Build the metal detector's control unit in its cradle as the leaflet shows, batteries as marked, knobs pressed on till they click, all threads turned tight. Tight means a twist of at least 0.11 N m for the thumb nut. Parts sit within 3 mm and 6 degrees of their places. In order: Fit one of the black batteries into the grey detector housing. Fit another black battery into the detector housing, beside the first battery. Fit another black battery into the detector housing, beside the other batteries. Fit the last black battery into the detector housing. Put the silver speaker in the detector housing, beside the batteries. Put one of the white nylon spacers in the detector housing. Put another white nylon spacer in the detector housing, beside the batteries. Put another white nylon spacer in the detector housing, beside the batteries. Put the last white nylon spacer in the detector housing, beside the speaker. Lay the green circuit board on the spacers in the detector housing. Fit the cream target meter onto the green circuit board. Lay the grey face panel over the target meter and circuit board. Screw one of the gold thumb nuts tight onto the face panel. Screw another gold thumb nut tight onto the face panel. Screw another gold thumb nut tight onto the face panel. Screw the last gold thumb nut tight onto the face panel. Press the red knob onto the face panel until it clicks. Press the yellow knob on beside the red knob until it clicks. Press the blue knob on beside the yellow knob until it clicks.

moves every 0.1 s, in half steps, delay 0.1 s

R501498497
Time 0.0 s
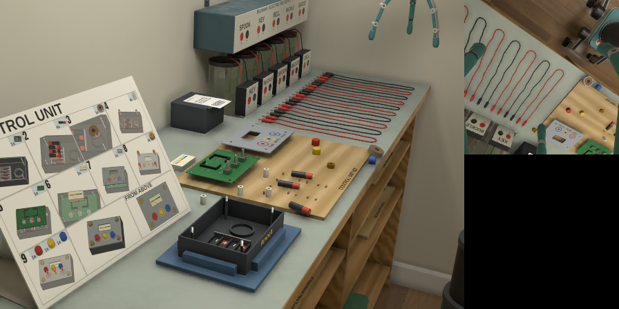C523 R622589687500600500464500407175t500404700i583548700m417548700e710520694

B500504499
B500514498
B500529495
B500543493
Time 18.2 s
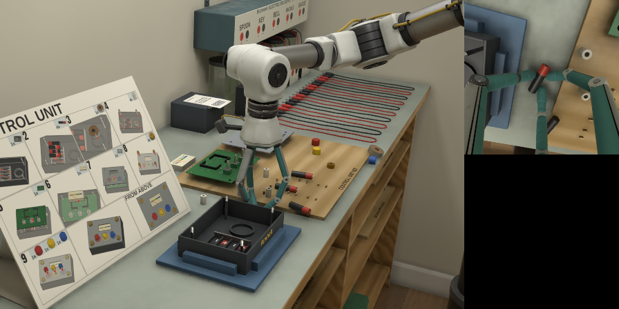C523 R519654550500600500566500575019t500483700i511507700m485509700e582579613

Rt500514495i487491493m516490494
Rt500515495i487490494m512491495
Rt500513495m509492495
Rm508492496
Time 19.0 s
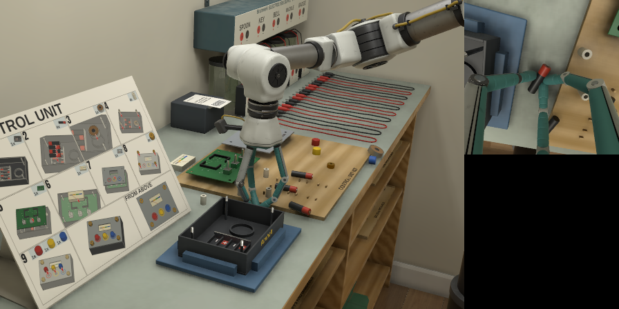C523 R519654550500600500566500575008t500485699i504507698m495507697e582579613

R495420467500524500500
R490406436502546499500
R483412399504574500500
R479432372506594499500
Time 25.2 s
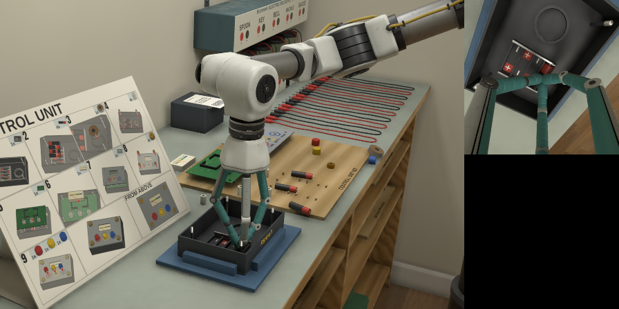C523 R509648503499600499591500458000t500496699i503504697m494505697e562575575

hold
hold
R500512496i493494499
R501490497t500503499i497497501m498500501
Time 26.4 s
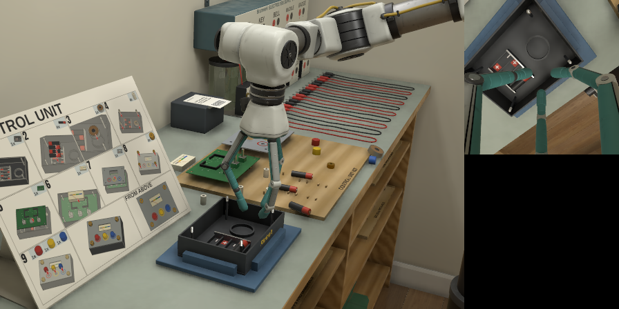C523 R520635520498600501600502501034t500476700i520512699m480511699e567570599

R602516632506394499500
R597524626506400499500
R581526605506416499500
R562522579505434497500
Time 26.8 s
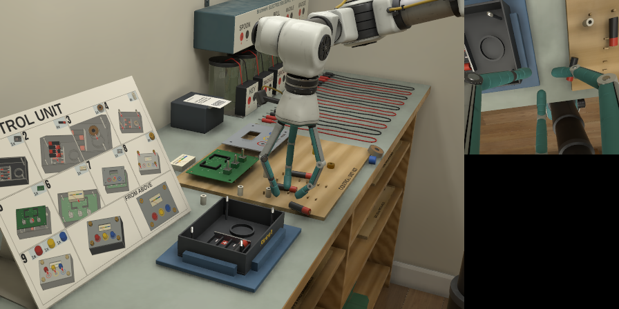C523 R534637539496600502586502550035t500476700i521512699m480512699e577567617

R538514546504460498500
hold
R507502505502492499500
hold
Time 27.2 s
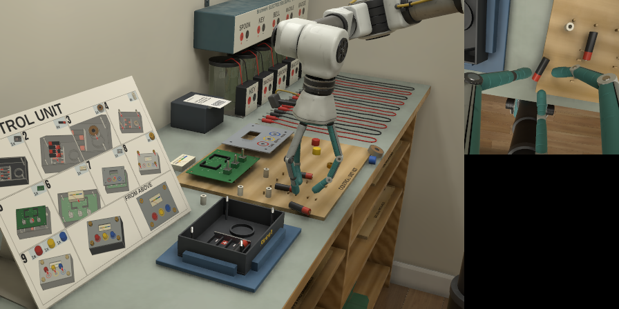C523 R542640549496600503568501573035t500476700i521512699m480512699e585565626

hold
hold
R496522500497500495500
R494546501494500492500
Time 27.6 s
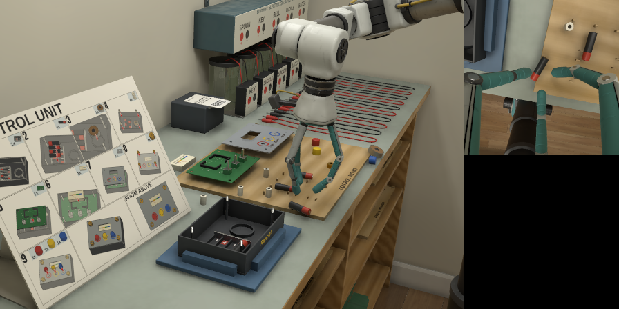C523 R543641550496600503567500574035t500476700i521512699m480512699e586565626

R495564503494500492500
R496564502
R498544501
hold
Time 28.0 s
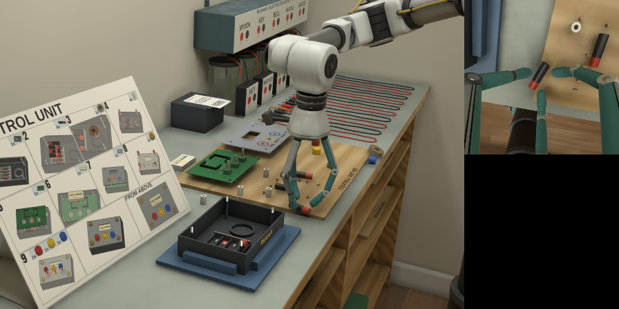C523 R542650550500600500567500574035t500476700i521512699m480512699e587569626

hold
Rt500503500i498499500m502499500
Rt500506500i496498500m504498500
Rm504498500
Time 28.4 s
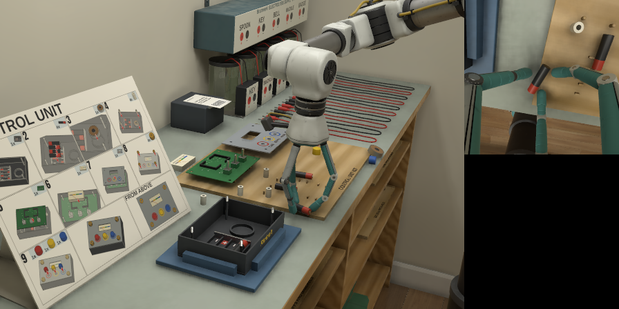C523 R542652550500600500567500574032t500478700i520511699m481511699e588570625

Rt500506500i496498500m504498500
Rt500506500i496498500m504498500
Rt500506500i496498500m504498500
Rt500500499i496497500m500499500
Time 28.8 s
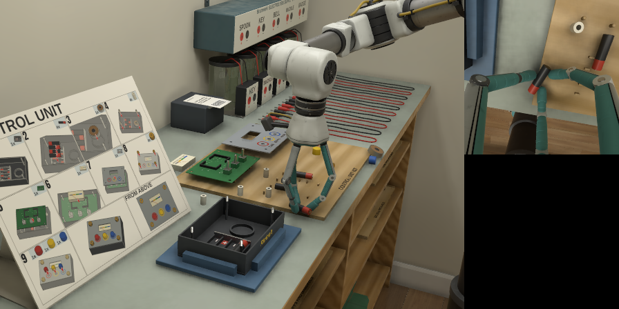C523 R542652550500600500567500574020t500485700i515510700m486509700e588570625

Ri496497500
Rt500500499i496496500
Ri496496500
Rt500504499i496497498m505497498
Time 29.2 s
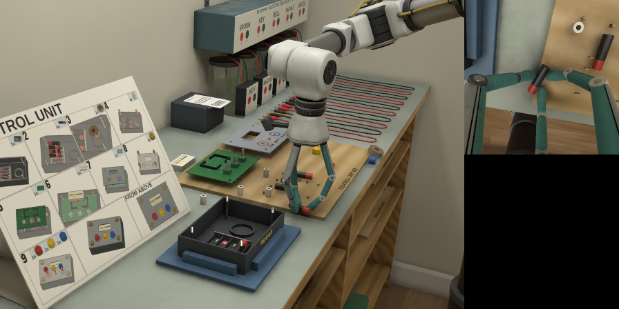C523 R542652550500600500567500574019t500483700i511508700m485509700e588570625

Rt500509497i492494496m511494496
Rt500514495i487491493m515491494
Rt500513496i488491494m512492495
Ri490491495
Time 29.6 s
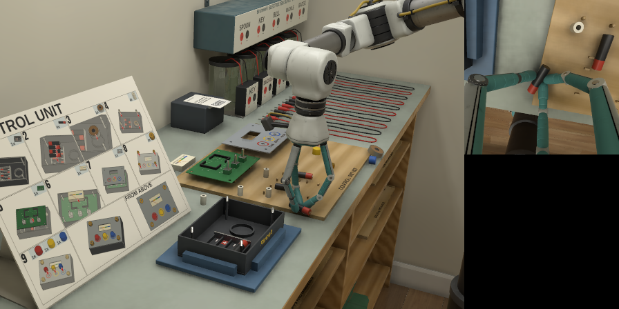C523 R542652550500600500567500574009t500485699i505507697m494506697e588570625

Ri491491496
hold
hold
R498474492500502500500
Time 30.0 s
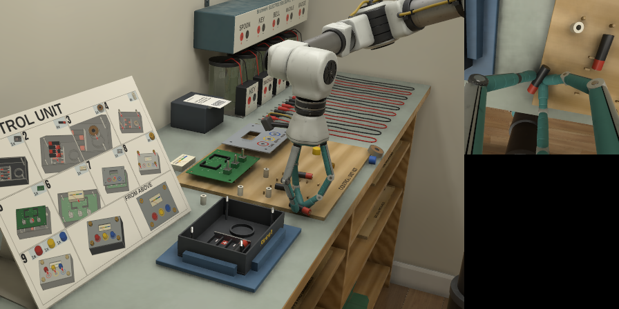C523 R542652550500600500567500574008t500485699i504506697m494506697e588570625

R492450484500510500500
R469428455498532501500
R445422425496558500500
R421430396496580500500
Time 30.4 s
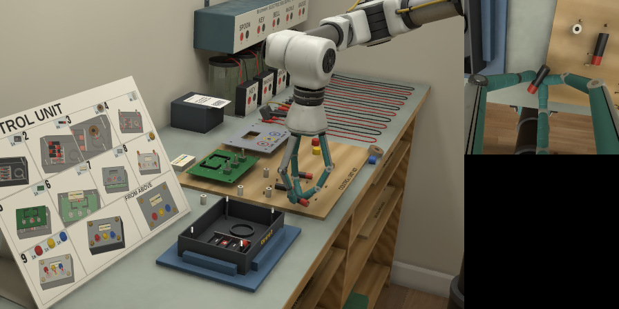C523 R539645547500600500574501567008t500485699i504506697m494506697e585569624

R409442380496594500500
R404460371496602500500
R403476369496604500500
R403490369493604499500
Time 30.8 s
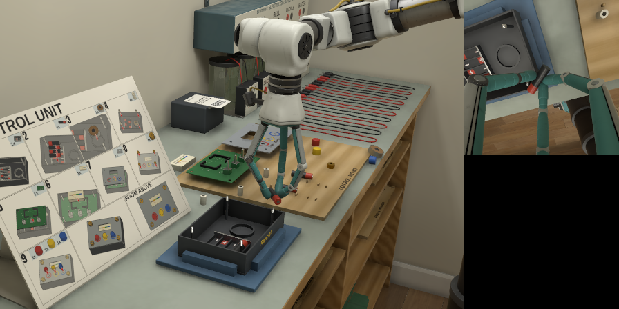C523 R524636528499600497598501522008t500485699i504506697m494506697e572569608

R405498373493602499500
R421500392496586500500
R441500418496566500500
R466500450498540501500
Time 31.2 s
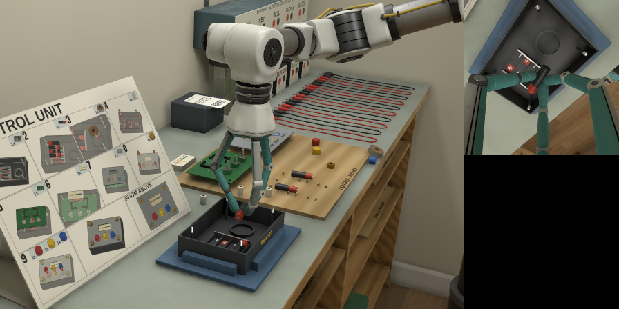C523 R510636509499600495595500469008t500485699i504506697m494506697e563570587

hold
R496498491
R500498496499502503500
hold
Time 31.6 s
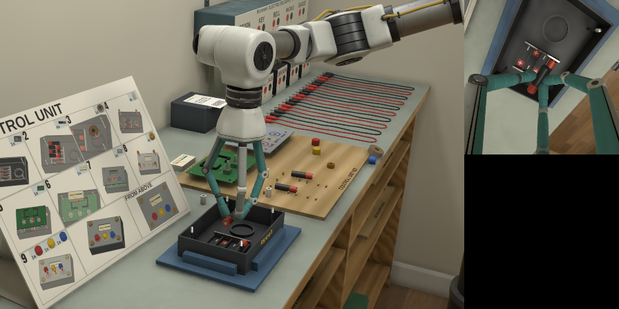C523 R506636505498600494590500457008t500485699i504506697m494506697e561570580

hold
R502498499500500500500
hold
R502502499
R503528501496498502500
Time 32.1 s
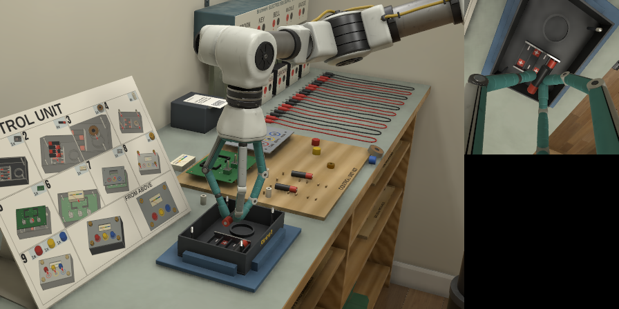C523 R506636505497600494590500457008t500485699i504506697m494506697e561570581

R502556504493496504500
R502572504493494504500
R502568504495496503500
R504548504
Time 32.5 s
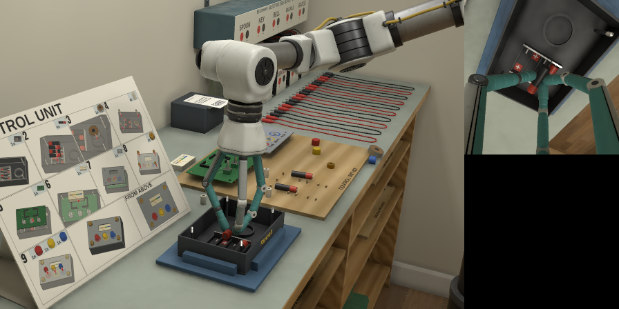C523 R506644505496600491591500459008t500485699i504506697m494506697e563574582

R505526506
hold
hold
R503502501
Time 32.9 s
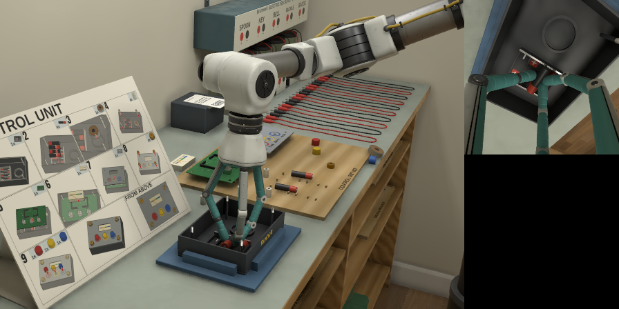C523 R507648506496599490591500460008t500484699i503506697m494506697e565577584

hold
hold
R501498497500500500500
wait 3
R502500499t500508498i496495498m505496498
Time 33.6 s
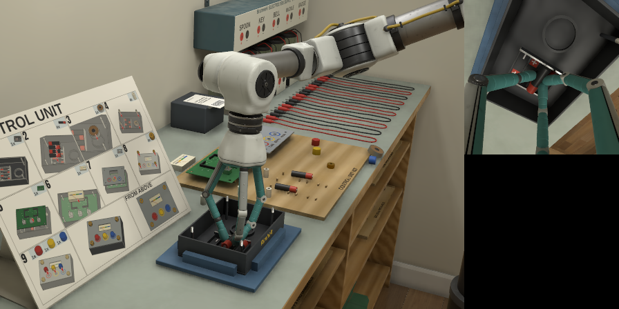C523 R506648506496599490591500460008t500484699i503506697m494506697e565577584

Rt500501500i499499500m501499500
R503502501t500499500i501500500m499500500
Rt500499500i501501500m499501500
Rt500499500i503501500m498501500
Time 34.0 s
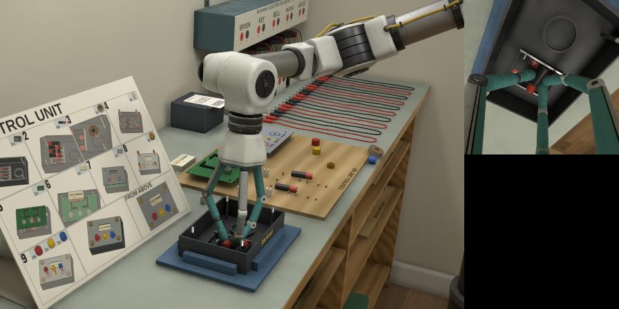C523 R507648506496599490591500460010t500483700i503506697m493506697e565577584

hold
Rt500499499
Ri504502501
Rm499501500
R502498499t500501500m499502500
R501492497504502498500t500502500i504502502
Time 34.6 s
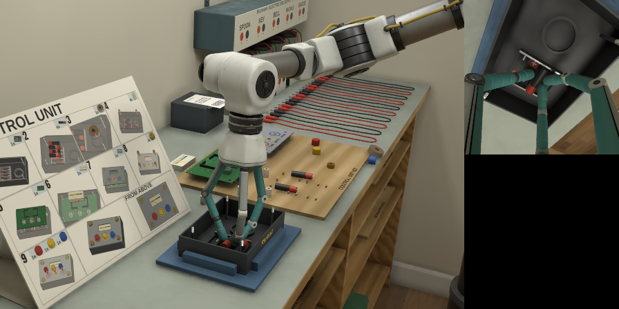C523 R507649506496599490591500460012t500481699i504507696m491506697e565577584

R496482493509502496500i505502502
R492476488513502494500t500502501i505499504m497500503
R489476487517502494500t500503501i502497502
R490482489515502495500t500504500i499497501m500498502
